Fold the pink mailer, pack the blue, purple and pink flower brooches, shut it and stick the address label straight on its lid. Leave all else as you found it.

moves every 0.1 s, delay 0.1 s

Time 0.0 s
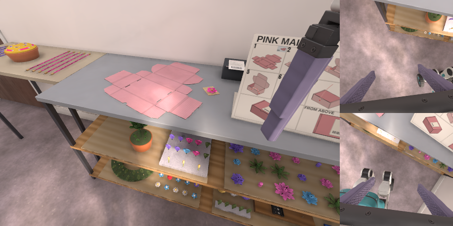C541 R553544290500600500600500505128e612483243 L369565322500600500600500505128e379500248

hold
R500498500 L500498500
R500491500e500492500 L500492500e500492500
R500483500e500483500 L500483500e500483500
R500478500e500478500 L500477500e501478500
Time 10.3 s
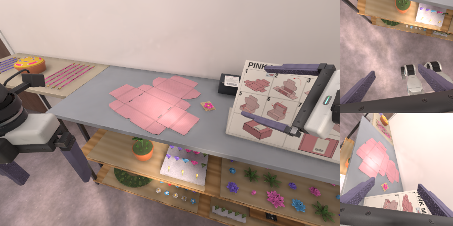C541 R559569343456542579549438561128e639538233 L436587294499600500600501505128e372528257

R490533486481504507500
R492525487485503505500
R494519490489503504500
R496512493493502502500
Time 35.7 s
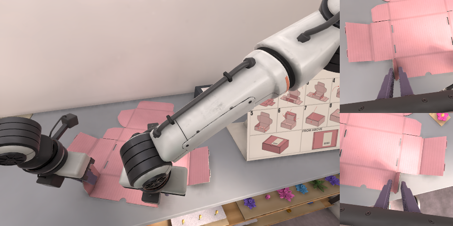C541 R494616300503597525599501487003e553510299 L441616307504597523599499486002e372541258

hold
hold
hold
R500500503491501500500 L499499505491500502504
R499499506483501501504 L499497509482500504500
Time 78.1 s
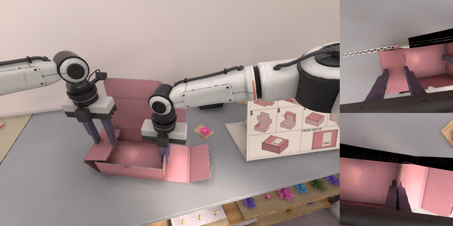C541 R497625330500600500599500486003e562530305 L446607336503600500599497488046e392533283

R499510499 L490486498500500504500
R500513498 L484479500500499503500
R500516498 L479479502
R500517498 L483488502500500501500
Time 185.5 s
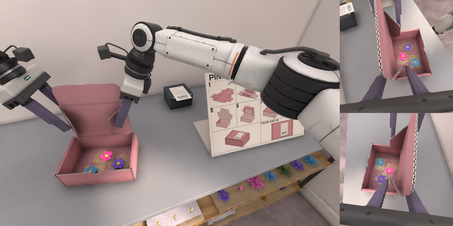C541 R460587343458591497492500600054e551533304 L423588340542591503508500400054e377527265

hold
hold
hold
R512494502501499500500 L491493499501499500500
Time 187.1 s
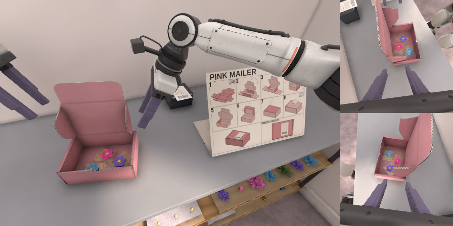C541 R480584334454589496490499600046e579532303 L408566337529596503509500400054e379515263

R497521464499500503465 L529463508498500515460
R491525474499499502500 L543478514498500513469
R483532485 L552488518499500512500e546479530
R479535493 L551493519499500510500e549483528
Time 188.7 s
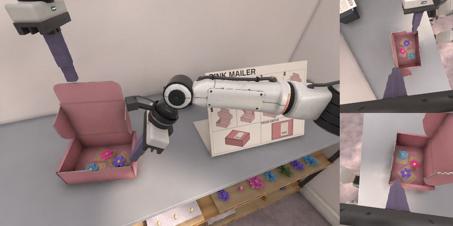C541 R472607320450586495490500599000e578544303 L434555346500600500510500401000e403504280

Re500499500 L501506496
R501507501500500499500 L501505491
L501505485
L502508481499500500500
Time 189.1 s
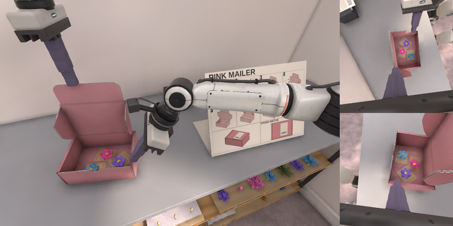C541 R472607320449586495490500599000e578544304 L435556343500600501510501401000e399504278

L502510480
L502514480e487501489
L502517480e487502489
L502520481e487505491
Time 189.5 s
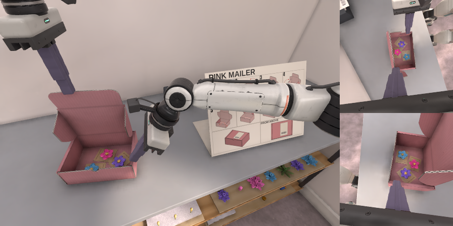C541 R472607320449586495490500599000e578544304 L436557335500600501511501401000e393503273

L501523483e487507492
L501524485
L501523486
L501522487
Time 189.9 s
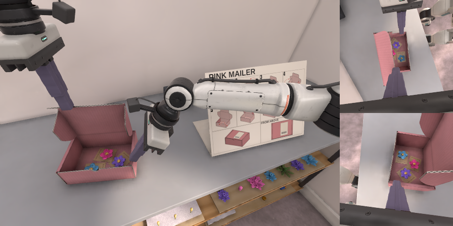C541 R472607320449586495490500599000e578544304 L437565326500600501510501401000e388506269

L501523489
L500524493
L499525496
L499525498e497506500
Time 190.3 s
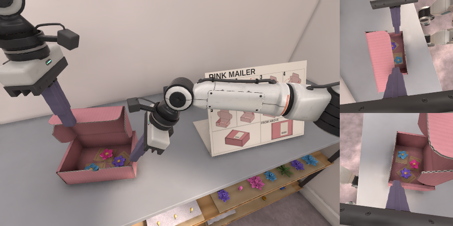C541 R472607320449586495490500599000e578544304 L437574322500600500510500401000e385510268

L499522499
L499505500
L499487502
L499478505
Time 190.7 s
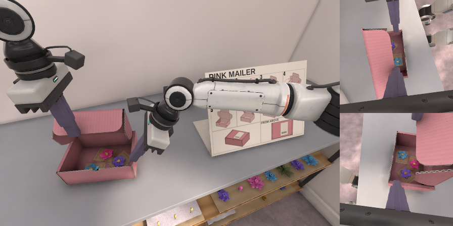C541 R472607320449586495490500599000e578544304 L437577322500600500510500401000e385510268

L499478508
L499477510
L498474510
L498471511e511487504
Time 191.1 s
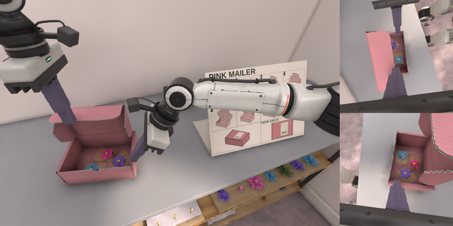C541 R472607320449586495490500599000e578544304 L437568325500600500510500401000e388507269

L499471511e512486503
L500482508
hold
hold
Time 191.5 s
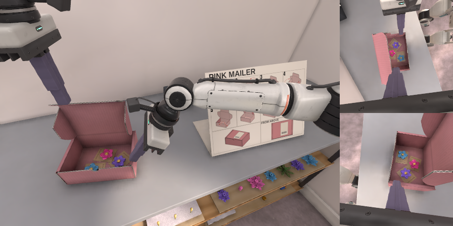C541 R472607320449586495490500599000e578544304 L436558328500600500510500401000e391503270

hold
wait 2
L499501502
hold
hold
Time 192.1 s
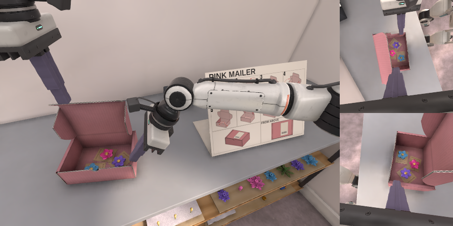C541 R472607320449586495490500599000e578544304 L436558328500600500510500401000e391503270

hold
L510502519500500500540
L520502537500500500540
L525503544499500500540
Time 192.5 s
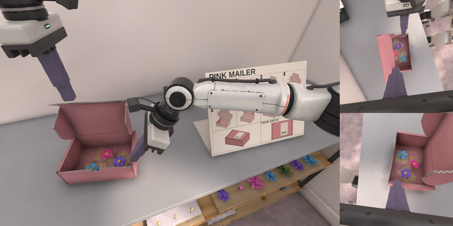C541 R472607320449586495490500599000e578544304 L441558336500600500510500401000e398503276

L522502541500500500540e540501528
L513502525501500500540
L504501509501500500540
hold
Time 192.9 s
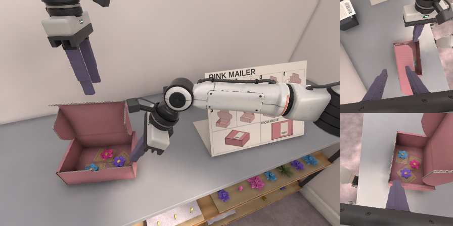C541 R472607320449586495490500599000e578544304 L447559347500600499510499401076e409504284

hold
hold
L500501501
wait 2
L500512500
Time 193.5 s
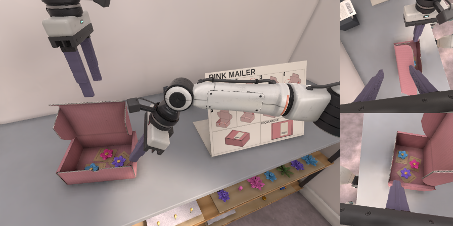C541 R472607320449586495490500599000e578544304 L447559347500600500510500401076e409504284

L501522499
L500520497
L500514495
L501513491
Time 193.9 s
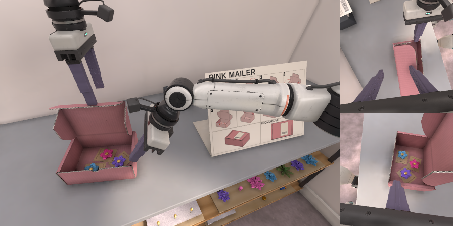C541 R472607320449586495490500599000e578544304 L447567345500600500510500401076e405507284

L501515489
L501516490498500500500e495501498
L500516493496500500500
L500517494494500500500
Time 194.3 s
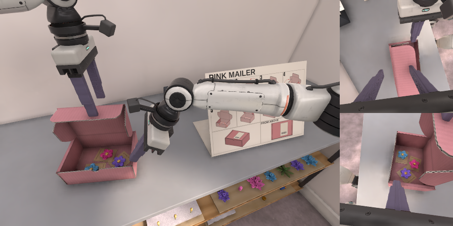C541 R472607320449586495490500599000e578544304 L448573341500600497510497401076e403508283

L500519494492500499500
L500514497
hold
hold
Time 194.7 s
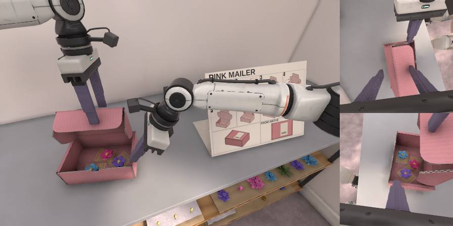C541 R472607320449586495490500599000e578544304 L448578339501599490510490401076e404511285

hold
L500507493500500500478
L501513485
L501516483504500501500
L501516486509500501500
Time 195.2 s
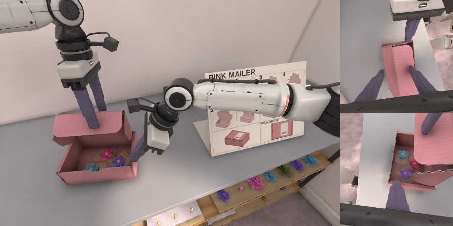C541 R472607320449586495490500599000e578544304 L448581335501600490510490401055e399512282

L501516487512500501500e480497483
L500516488514500502500e482495482
L500517488516500502497
L500518489517500502508
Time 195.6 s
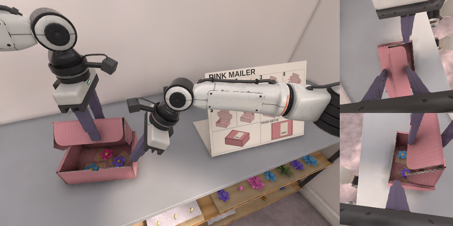C541 R472607320449586495490500599000e578544304 L449588328498599514510514401053e391510274

L500518490517500502500
L500518491517500502500
L500519492518500502500
L499519493518500502500
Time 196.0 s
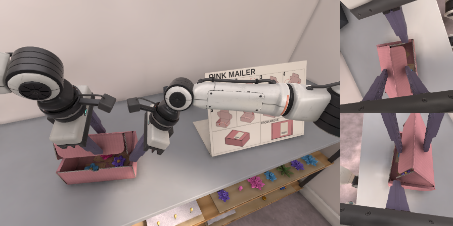C541 R472607320449586495490500599000e578544304 L449595323495591541509541409054e385512270

L499517493517500502500
L500514492513500502500e503507508
R501507501 L501511491498500500500e503499503
L501510490482500498500
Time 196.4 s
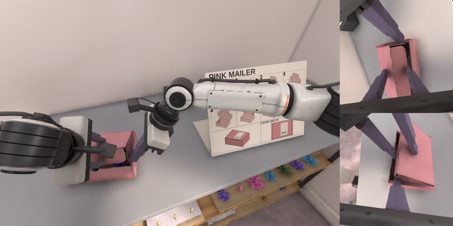C541 R472607320449586495490500599000e578544303 L450601320493582556508557418054e386515271

L500509492473500497500
L500511492469500497500
L501513494470500497500
L501515495473500497500
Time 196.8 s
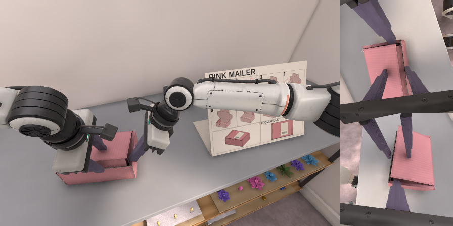C541 R472607320449586495490500599000e578544304 L450605316498599514510514402053e388514274

L501511497484500498500
hold
hold
hold
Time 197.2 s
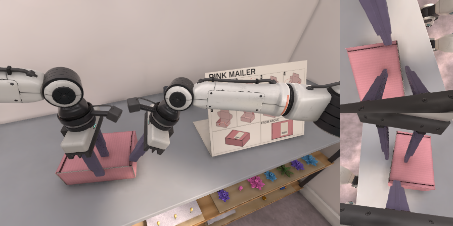C541 R472607320449586495490500599000e578544304 L450608315500600500511500401053e390517277

R504494500 L501487502500500500477
R508483499 L503473505501500500500e501486495
R515478496 L511470513506501499500e506484498
R527483492 L520477522510501498500e510488503
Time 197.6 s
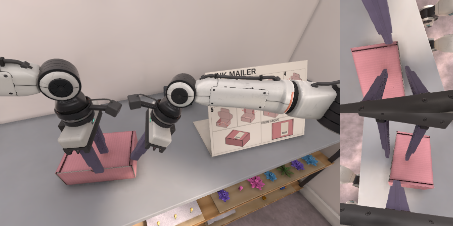C541 R474602319450586495490500599000e582541302 L451600317500600502510502401036e391512275

R542487488 L530488535515501497500e516493510
R553487483 L538498545520502496500e521495515
R558487481 L542503549522502496500e525500519
R559488480 L543503550523502495500e526504520
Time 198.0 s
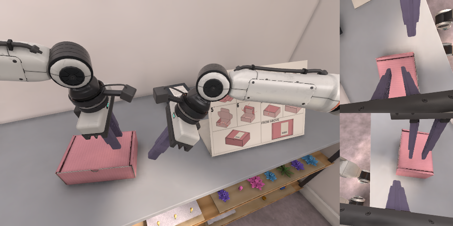C541 R494596313450586496490499600000e603538293 L465596333505596527508526404030e400510282

R559488480 L543503550524502495500e528507520
R559488480 L542501550524502495500e529509519
R559488481 L542500549524502495500
R554489482 L542498549524502495500
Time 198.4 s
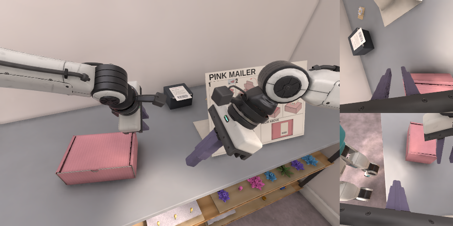C541 R523590304450586496490499600000e624537273 L486596357513578561509560421030e413514290

R533493488 L543497548524503495500
R511498496 L543497548524503495500
L540497547523502495500
R500501501500499499500 L537498544521502495500e534537511
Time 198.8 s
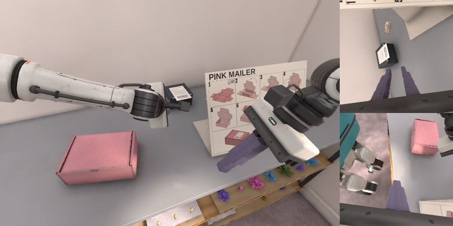C541 R532588301450586495490500599000e629538265 L502595376519556581511581442030e428528298

R500500500500499500500 L529501535517502496500e530532507
L519505526511501498500
L509504515505501499500
L503502505
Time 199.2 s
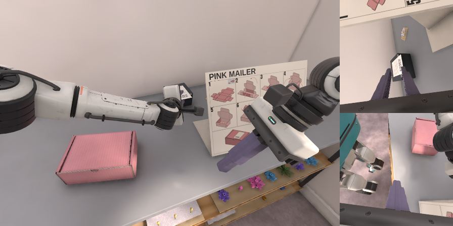C541 R532588301450586495489500599000e629537265 L514596390523537590513590459030e438538300

R500500500
hold
hold
hold
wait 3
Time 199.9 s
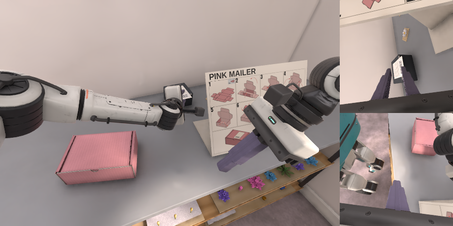C541 R532588301450586495489500599000e629537265 L514596390523537590514591460030e438538300

L502513507507500502500
L505524513513500504500
L506523514512500504500
L505513514508500502500
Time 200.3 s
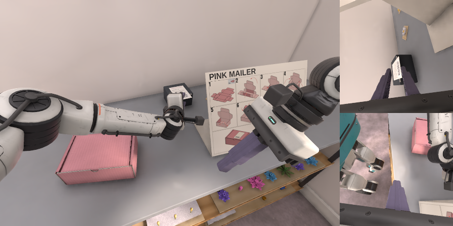C541 R532588301450586495489500599000e629537265 L515603395521525594509596472030e444549299

L504507516504500501500
L504503517
L503501511
hold
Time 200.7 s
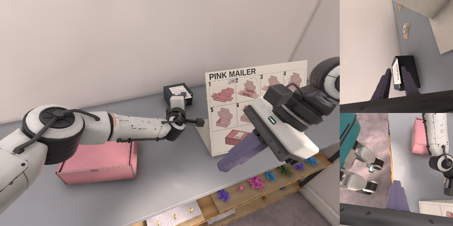C541 R532588301450586495489500599000e629537265 L517605401521522595509597476030e449554298

hold
hold
L500499500500500500470
hold
hold
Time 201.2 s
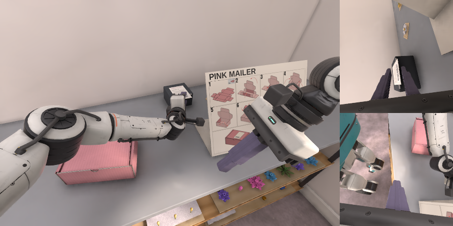C541 R532588301450586495489500599000e629537265 L517605401521522595509597476030e449554298

hold
hold
hold
hold
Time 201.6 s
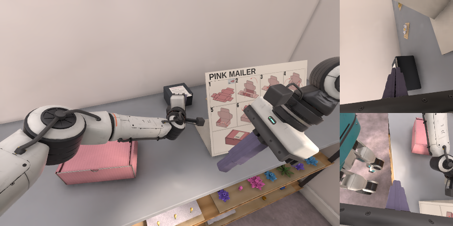C541 R532588301450586495489500599000e629538265 L517605401521522595509597476000e449554298

hold
L499489501e498489502
L499476502e494479503
L499469502e494478504
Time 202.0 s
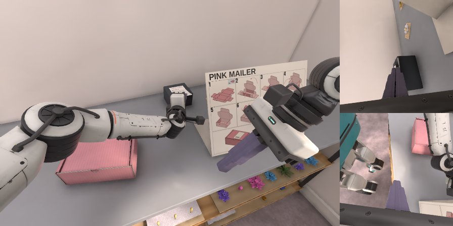C541 R532588301450586495489500599000e629538265 L517600402521522595509597476000e448550299

L499470502e494479503
L498471503
L497472501
L489476491499501500500
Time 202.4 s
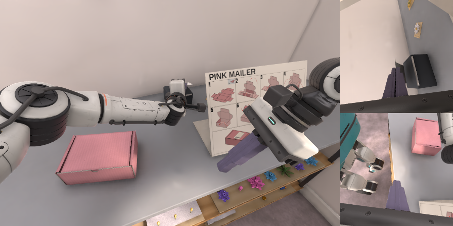C541 R532588301450586495489500599000e629538265 L516586402522522595509597475000e445541300

L479482480497502499500
L471489471496503499500e455475496
L466495466495503499500e452476492
L464498463494503499500e450481488
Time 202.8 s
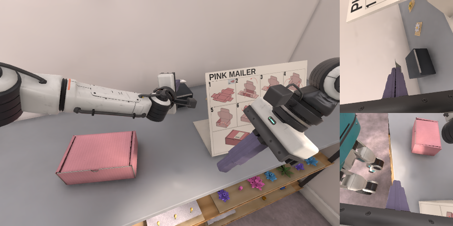C541 R532588301450586495489500599000e629538265 L502582388526528592509595469000e427531298

L463500462494503498500e450484484
L464500462495503498500e453486481
L464500462495503499500
L464500462494503499500
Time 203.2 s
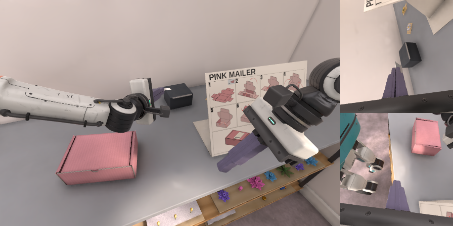C541 R532588301450586495489500599000e629538265 L488581374530534589509592462000e405524290

L464500462493504499500
L463500461494504499500
L463500461494503499500
L464500462494503499500e456504453
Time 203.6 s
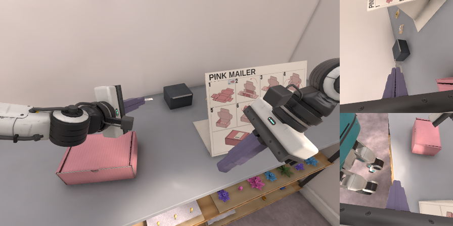C541 R532588301450586495489500599000e629538265 L472581357535541584508588453000e385522274

L464500462493503499500e456514446
L463501462493503499500e461521441
L464501462494503498500e467524436
L465502462495504498500e474527431
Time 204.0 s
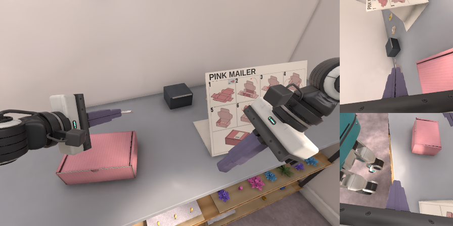C541 R532588301450586495489500599000e629538265 L456580340540548578508583445000e368529248

Re500497500 L467504464495504499500e482529433
L473506472495503499500
L480508480
L490506490498501500500
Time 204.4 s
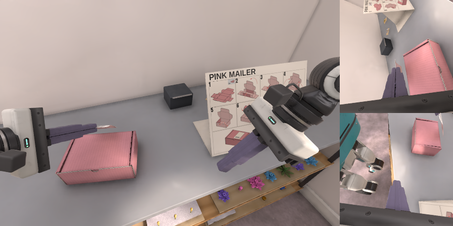C541 R532588301450586495489500599000e629537265 L445582327544552574507580440000e363540224

L497503497
L499501500
hold
R496500502
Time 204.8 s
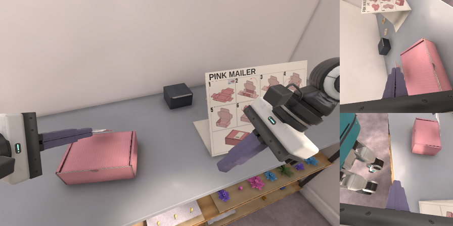C541 R532588301450586495489500599000e629537265 L444583326544553573506579439000e363541222

R478501511 L500506500
R459503521 L500511499
R449504526501501500500 L500513499
R448503526e459494543 L501510498
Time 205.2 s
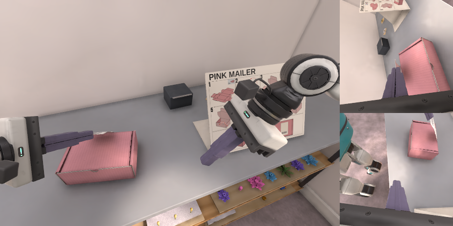C541 R514589310450587495489500599000e618537280 L444587326544553573506579439000e363541223

R449502526 L501509496
R448502527 L501509494
R448503526501501500500 L500509493
R448503526502501500500 L501510492
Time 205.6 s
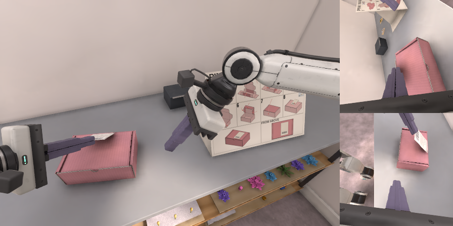C541 R491591321451587495490499599000e597535296 L444591323544553573506579439000e363542221

R448503527e450498521 L501511493
R449503527 L501511494
R449503527 L500512494
R448503526502501501500 L501512494
